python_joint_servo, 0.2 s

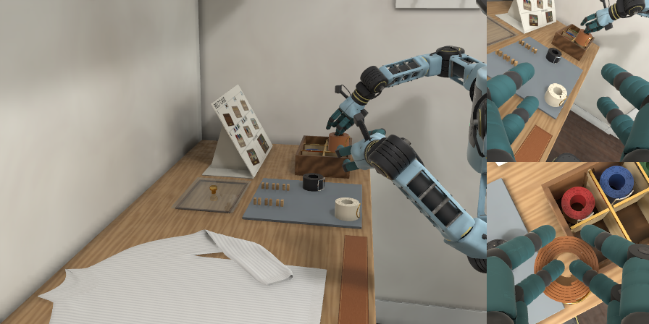R joints 114 68 -117 119 -119 70 -14, 534 -310 183, 55 -17 -82, -31 -95 -1, 21, tips 19 -18 131, 19 19 131, -19 9 128, -19 -11 129. L joints -7 25 41 130 -71 91 -109, 373 247 280, 41 -89 -20, -79 -46 41, 59, tips 19 38 131, 19 -38 131, -19 -38 131, -19 38 131. Torso joints 727. Base. Camera 200 1466 629, 34 -89 -30, -94 -35 0
right.servo_j([1.981, 1.183, -2.034, 2.081, -2.078, 1.219, -0.246])
right.gripper.move(0.021)
right.move_thumb(0.019, -0.018, 0.131)
right.move_index(0.019, 0.019, 0.131)
right.move_middle(-0.019, 0.009, 0.128)
right.move_ring(-0.019, -0.011, 0.129)
left.servo_j([-0.123, 0.436, 0.707, 2.267, -1.232, 1.595, -1.905])
left.gripper.move(0.059)
left.move_thumb(0.019, 0.038, 0.131)
left.move_index(0.019, -0.038, 0.131)
left.move_middle(-0.019, -0.038, 0.131)
left.move_ring(-0.019, 0.038, 0.131)
torso.move(0.727)
base.move(0.000, 0.000, 0.000)

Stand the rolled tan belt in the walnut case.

right.servo_j([1.960, 1.332, -2.058, 1.959, -2.015, 1.001, -0.653])
right.gripper.move(0.022)
right.move_middle(-0.019, 0.063, 0.129)
right.move_ring(-0.019, -0.063, 0.129)
left.servo_j([-0.125, 0.433, 0.706, 2.265, -1.233, 1.594, -1.910])
left.gripper.move(0.060)
left.move_thumb(0.019, 0.037, 0.131)
